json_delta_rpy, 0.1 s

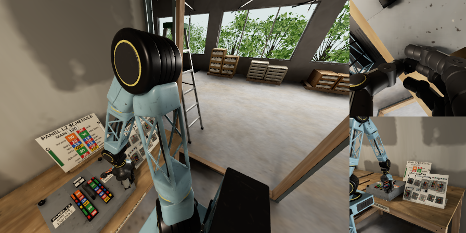R 419 -27 115, -1 0 -100, 84 -54 -1, 17, tips 0 -17 175, 30 4 173, 0 23 178, -30 4 173. Base. Camera -14 128 836, 44 -70 -56, -84 -53 0

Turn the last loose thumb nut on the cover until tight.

{"arm": {"position": {"x": -0.8, "y": 0.1, "z": -0.8}, "rotation": {"roll": -0.3, "pitch": -0.3, "yaw": -9.8}, "grip": 0.02}}
